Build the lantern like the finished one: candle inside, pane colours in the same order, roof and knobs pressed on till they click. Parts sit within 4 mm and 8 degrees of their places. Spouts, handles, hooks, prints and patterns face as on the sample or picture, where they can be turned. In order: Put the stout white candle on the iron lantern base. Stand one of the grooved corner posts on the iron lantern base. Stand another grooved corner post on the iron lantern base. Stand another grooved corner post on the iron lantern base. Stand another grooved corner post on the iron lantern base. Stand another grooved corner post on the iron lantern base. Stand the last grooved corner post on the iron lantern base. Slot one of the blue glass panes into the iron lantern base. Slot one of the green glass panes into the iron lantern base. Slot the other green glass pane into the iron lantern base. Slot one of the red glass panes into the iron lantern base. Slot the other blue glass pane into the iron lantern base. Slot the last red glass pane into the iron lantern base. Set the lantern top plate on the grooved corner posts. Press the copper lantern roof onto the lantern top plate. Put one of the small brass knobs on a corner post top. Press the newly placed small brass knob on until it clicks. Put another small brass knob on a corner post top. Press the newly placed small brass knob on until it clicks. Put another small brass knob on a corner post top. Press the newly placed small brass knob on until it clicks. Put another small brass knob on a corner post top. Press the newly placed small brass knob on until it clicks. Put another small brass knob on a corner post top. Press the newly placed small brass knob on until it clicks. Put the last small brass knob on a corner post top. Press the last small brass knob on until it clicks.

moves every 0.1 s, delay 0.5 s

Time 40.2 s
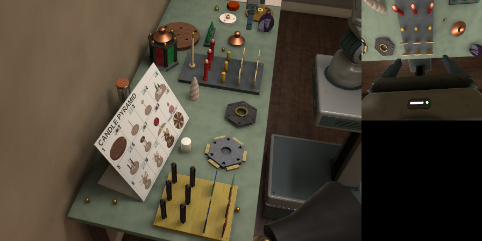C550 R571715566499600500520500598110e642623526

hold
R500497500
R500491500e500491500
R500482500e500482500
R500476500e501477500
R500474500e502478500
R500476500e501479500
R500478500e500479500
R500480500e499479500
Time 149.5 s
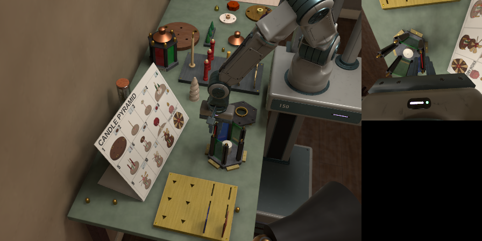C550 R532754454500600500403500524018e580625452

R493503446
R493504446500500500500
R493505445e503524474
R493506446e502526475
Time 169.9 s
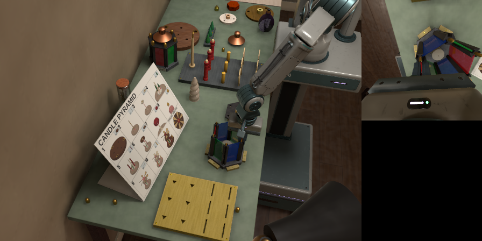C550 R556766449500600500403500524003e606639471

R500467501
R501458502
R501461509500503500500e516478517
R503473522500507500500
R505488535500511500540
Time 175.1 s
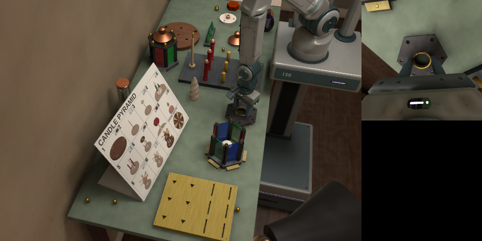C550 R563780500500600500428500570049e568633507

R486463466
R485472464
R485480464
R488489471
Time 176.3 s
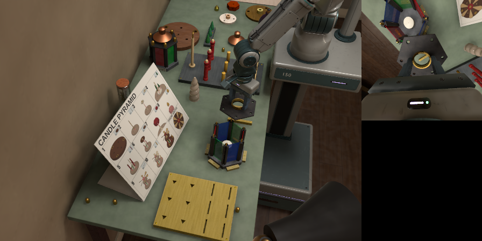C550 R553743474500600500428500569049e611620489

R496513489
R499508497
hold
hold
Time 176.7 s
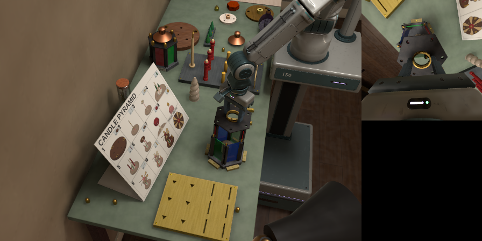C550 R546742458500600500428500569049e610628481

hold
hold
hold
hold
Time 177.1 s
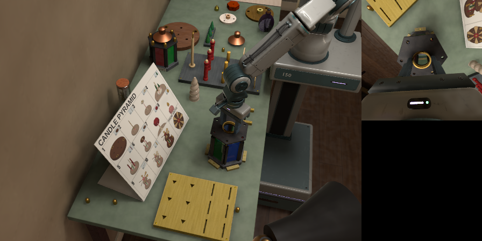C550 R544748452500600500428500569049e607633476

R500500500
R500501500500501500500
R499502501
R499503501
R500504500
R501504500
R501504500
R500504500
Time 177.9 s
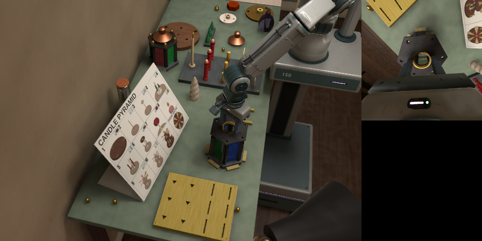C550 R544748452500600500428500570049e607633476

R500505500
R500505500
R500504500
hold
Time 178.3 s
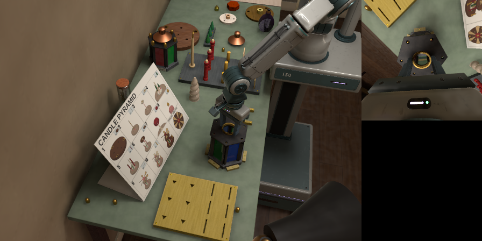C550 R544750452500600500429500570049e606634475

hold
hold
R500499500
hold
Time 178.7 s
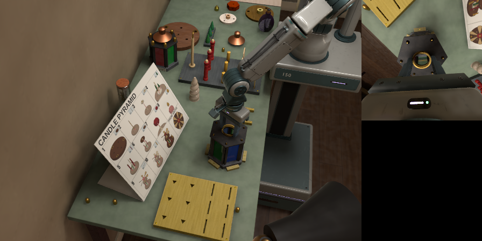C550 R544752452500600500429500570049e606635475

hold
hold
R500500500500500500518
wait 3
R500499501
R500491504
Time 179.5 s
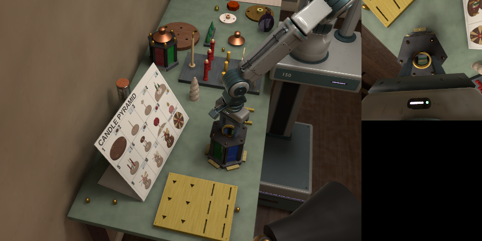C550 R544752452500600500429500570049e605636474

R499482511
R498482528
R498489545
R498496555
R499499557500500500485
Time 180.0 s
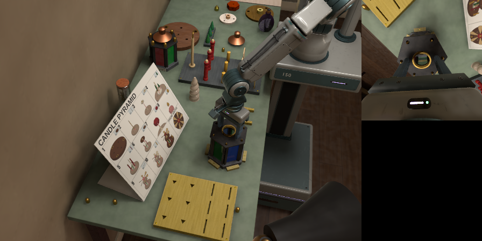C550 R544752452500600500429500570067e605636474

R499501557e490486522
R500502557
R501503557
R502503557
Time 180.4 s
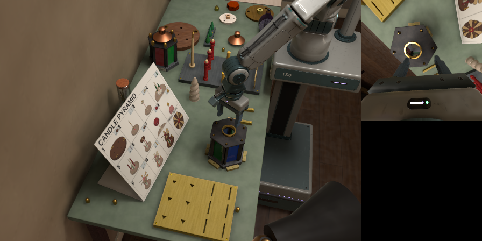C550 R543747460500600500429500570067e605629481

R503504556
R504505556
R504505556e484495524
R505505556
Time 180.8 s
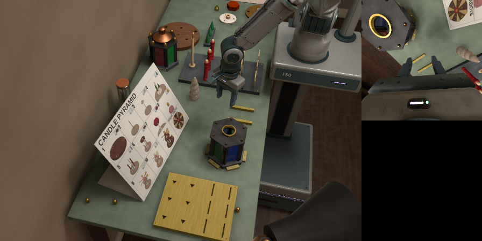C550 R543747486500600499429500570052e601622491

R506506556
R507506556
R508506556
R509506555
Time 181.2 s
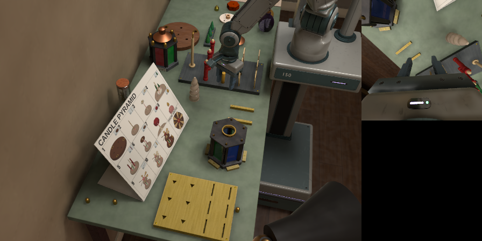C550 R544748506500600499429500570052e595618503

R510506555
R510505555e484502533
R511505555e485503534
R512506555e486504536
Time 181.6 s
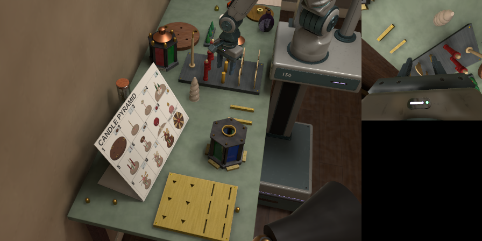C550 R547751533500600500429500570052e587616515

R513507555
R514507554
R515507554500499500500
R515507554
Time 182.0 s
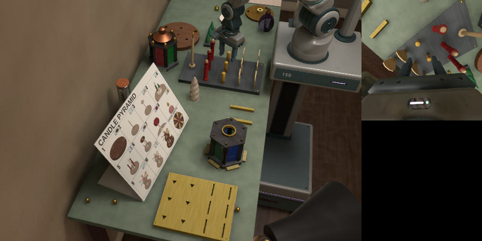C550 R551753556500600500429500570052e581616530

R516508554
R516509553e495512538
R518510552
R518510551
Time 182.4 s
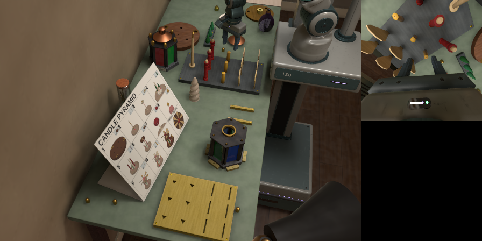C550 R556756579500600500429500570052e576618546

R517511546
R514512538
R510511525
R506509514
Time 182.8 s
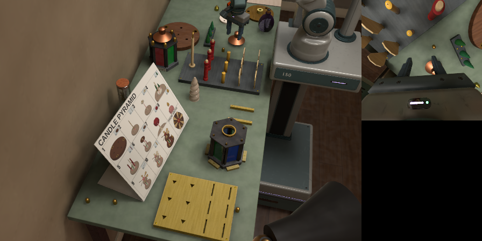C550 R562759598500600500428500569052e574622564

R502505506
hold
hold
hold
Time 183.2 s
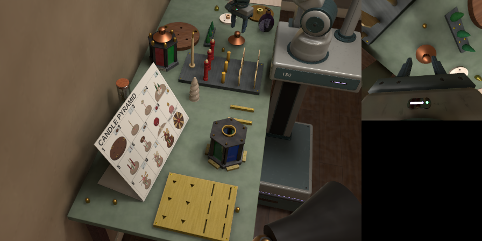C550 R570764620500600500428500569052e574628579

hold
hold
hold
R498509502
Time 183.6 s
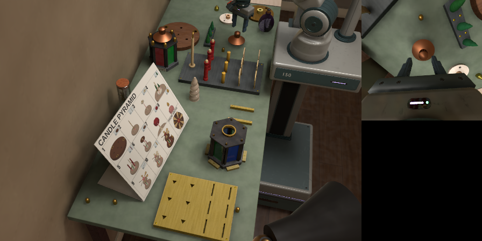C550 R572766624500600500428500569052e574630583

R496517504
R497523503
R499523501
R500518500
R500511500e496509506
R500505500e496504501
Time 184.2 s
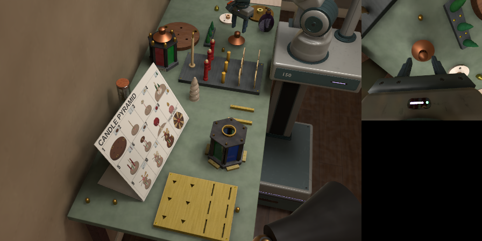C550 R571769624500600500428500569052e574631584

Re498502500
hold
hold
R500499500500500500460
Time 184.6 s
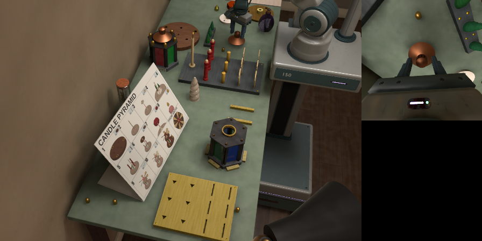C550 R570777625500600500428500569052e572637591

R500499500500500500460
R500500500500500500460
R500500500500500500490
R500500500500500500490
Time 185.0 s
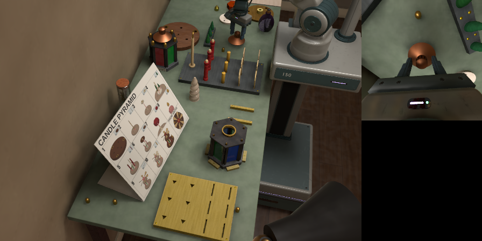C550 R571778625500600500428500569052e571638591

R500500500500500500490
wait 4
R499487499
R498472497
R492460488
R487456479
R482459469
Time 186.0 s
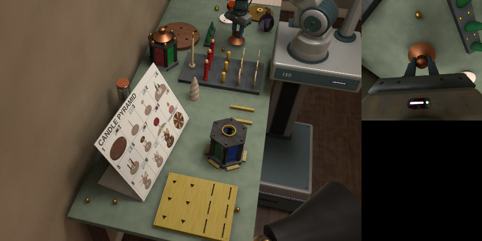C550 R571778625500600500428500569028e571638591

R481466461
R481473455
R482476452
R484480449
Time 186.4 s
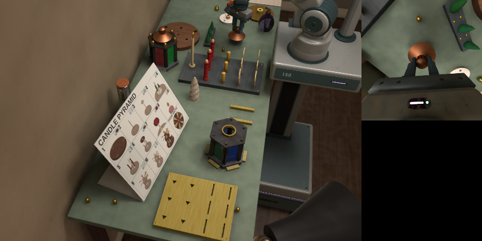C550 R569768623499600500428500569028e572631583

R486483448
R487486447e516489460
R488487446
R490489445
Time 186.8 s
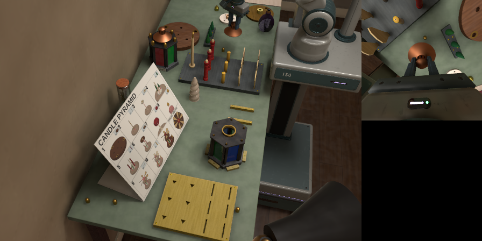C550 R561753608500600500428500569028e575621562

R491490445
R491491445
R492492445
R493493444
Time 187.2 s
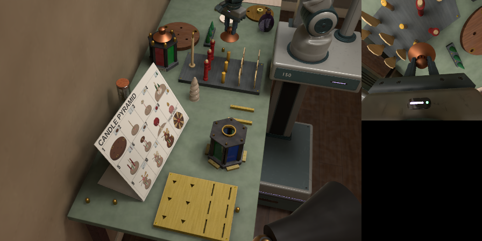C550 R555746587500600500428500569028e582614545

R494493444500500500500e517498474
R494493444
R495493444
R495493444
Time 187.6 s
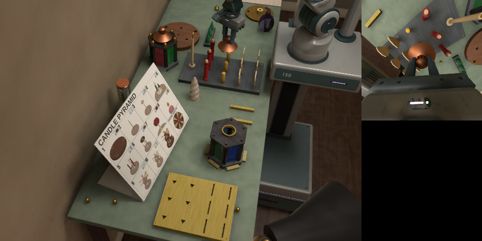C550 R551741564500600500428500569028e590611532

R496493444
R496494444
R497494444
R497494444e510507475
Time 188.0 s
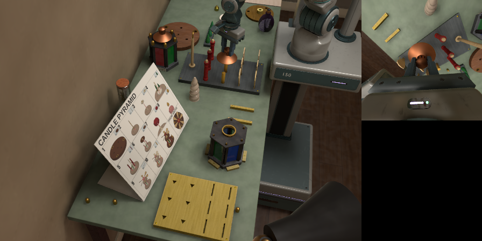C550 R548739543500600500428500569028e597610521

R497495443e510509474
R497496443
R498496444
R498496444
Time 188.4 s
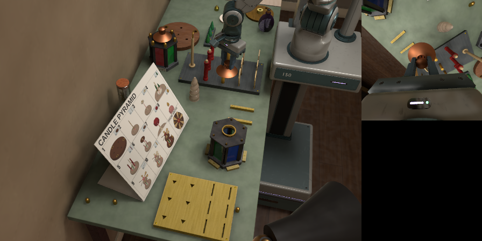C550 R546736517500600500428500569028e603610513

R499498444
R499500443
R499502444
R499506450e502519473
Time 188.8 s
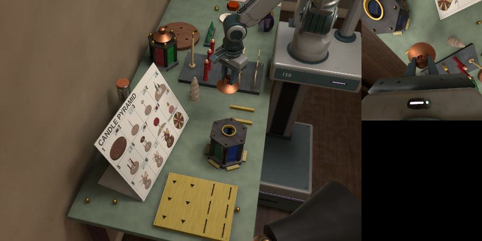C550 R545734494500600500428500569028e607614502

R499509459
R500510474
R499510487
R500506496
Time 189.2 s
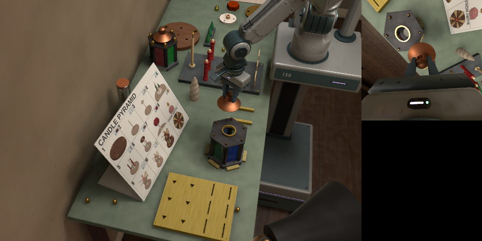C550 R544733470500600500428500569028e609619492

hold
hold
hold
R499500501
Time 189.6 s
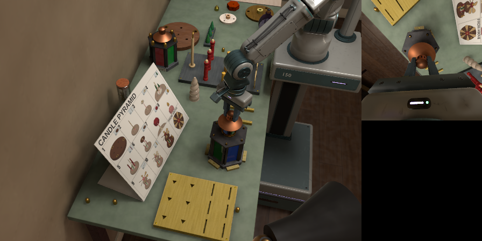C550 R544735454500600500428500569028e609627482

hold
hold
hold
R500501500
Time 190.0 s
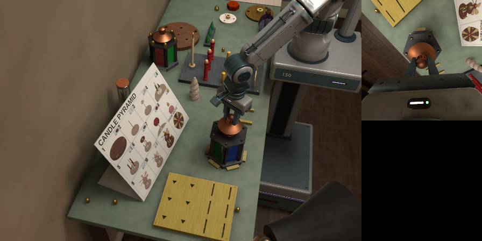C550 R544738452500600500428500569028e608628481

R500502500
R500504500
R500505500
R500505500
R500504500
R500504500
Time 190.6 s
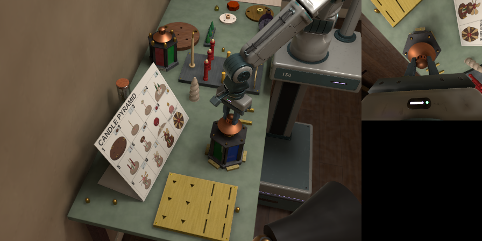C550 R544738452500600500428500569028e608628481

R500505500
R500505500
R500505501
R500505501
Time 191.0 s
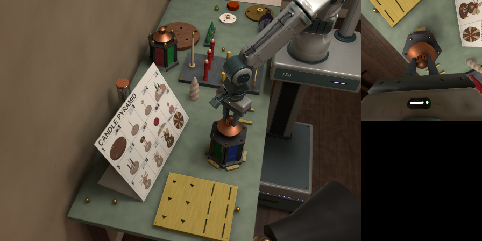C550 R543740452500600500428500569028e608628481

R500505500
R500504500
hold
hold
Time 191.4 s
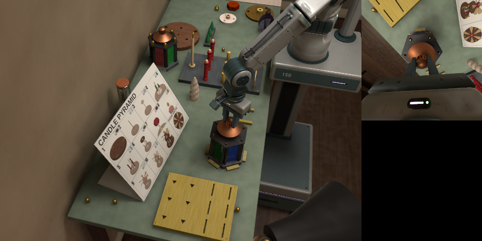C550 R543742452500600500428500569028e607629480

hold
R500503500
R500505500
R500508500
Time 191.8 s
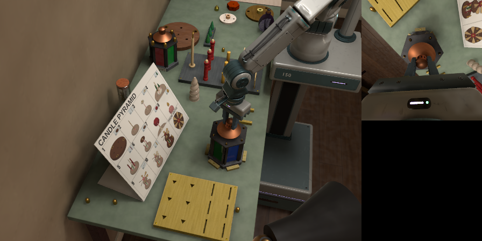C550 R543744452500600500428500569028e606630479

R500511500
R500514500
R500516500
R500516500
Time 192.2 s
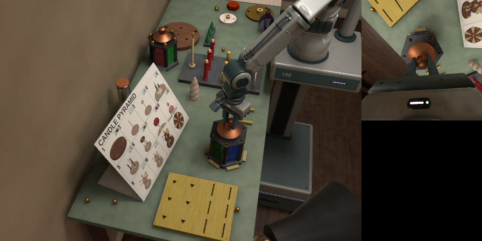C550 R544744452500600499428500569028e606630479

hold
hold
R498501498
hold
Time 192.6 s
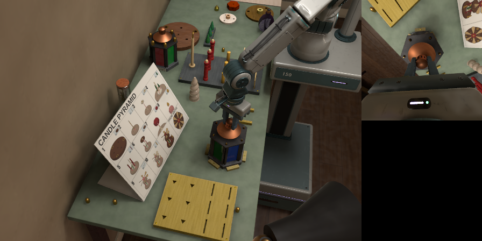C550 R544744452500600499428500569028e606630479

hold
R501502501
hold
hold
R500500500
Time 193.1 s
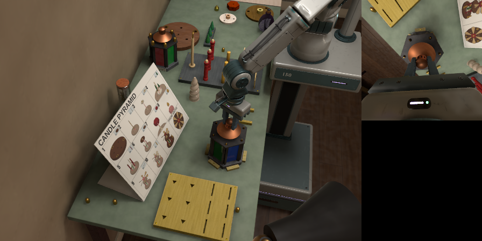C550 R543744451500600500428500569028e606630479

hold
hold
hold
R500500500500500500518
hold
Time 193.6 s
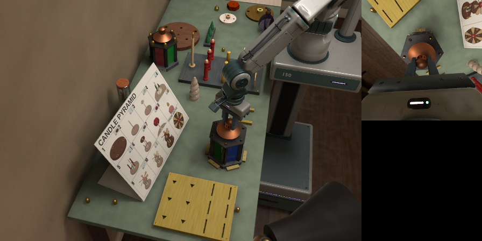C550 R543744451500600499428500569028e606630479

hold
hold
hold
R500496500
R501491501
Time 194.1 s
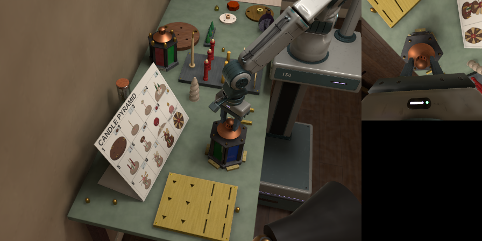C550 R543744451500600499428500569043e606630479

R500481505
R498472510
R492476523
R486490539501499500489
R480503549
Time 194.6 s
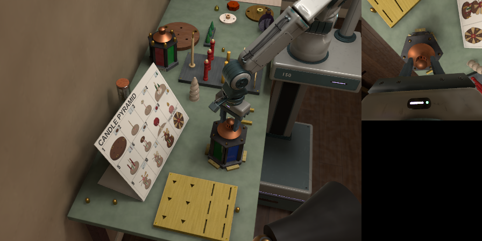C550 R543744451500600500428500569046e606630479

R478511551
R477515550
R475517548500499500500e473505508
R473518545
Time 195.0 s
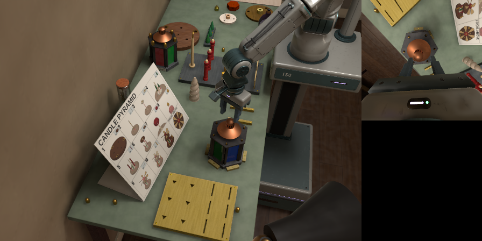C550 R542734456500600499428500569046e608625485

R473519543
R476517536
R480513528
R485510520
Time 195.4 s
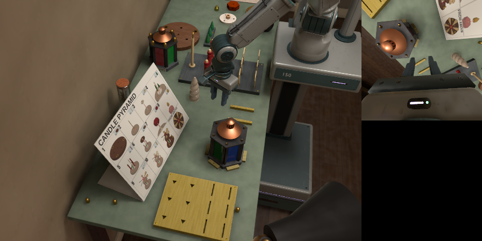C550 R534738477500600500427500569035e599623491

R488508515
R484510519
R476515527500499500500
R468520534
